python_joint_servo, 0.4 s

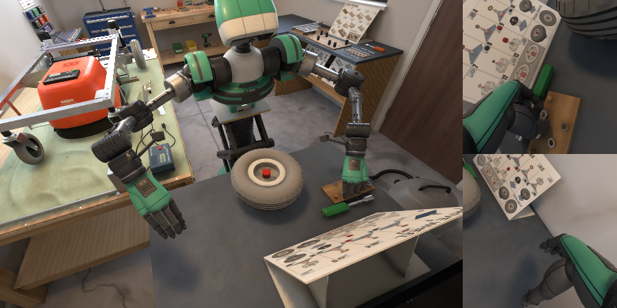R joints 76 65 -44 74 89 -78 -25, 584 -436 194, 0 0 -100, 89 46 0, 95, tips 15 -8 124, 21 102 126, 4 102 125, -12 103 122, -27 100 104. L joints 74 46 -72 90 65 -50 1, 618 154 27, 13 7 -99, -76 65 -5, 12, tips 15 -28 125, 16 -65 126, 6 -43 74, -10 -40 66, -22 -39 60. Torso joints 233. Base. Camera 939 -349 690, -70 20 -69, 34 94 -7
right.servo_j([1.321, 1.139, -0.768, 1.288, 1.548, -1.355, -0.430])
right.gripper.move(0.095)
right.move_thumb(0.015, -0.008, 0.124)
right.move_index(0.021, 0.102, 0.126)
right.move_middle(0.004, 0.102, 0.125)
right.move_ring(-0.012, 0.103, 0.122)
right.move_little(-0.027, 0.100, 0.104)
left.servo_j([1.286, 0.808, -1.261, 1.565, 1.131, -0.866, 0.024])
left.gripper.move(0.012)
left.move_thumb(0.015, -0.028, 0.125)
left.move_index(0.016, -0.065, 0.126)
left.move_middle(0.006, -0.043, 0.074)
left.move_ring(-0.010, -0.040, 0.066)
left.move_little(-0.022, -0.039, 0.060)
torso.move(0.233)
base.move(0.000, 0.000, 0.000)

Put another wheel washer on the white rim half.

right.move_thumb(0.015, -0.009, 0.124)
right.move_index(0.021, 0.102, 0.125)
right.move_little(-0.028, 0.102, 0.104)
left.servo_j([1.282, 0.815, -1.261, 1.579, 1.124, -0.866, 0.034])
left.move_thumb(0.015, -0.027, 0.125)
left.move_index(0.015, -0.065, 0.126)
base.move(0.000, 0.000, -0.001)
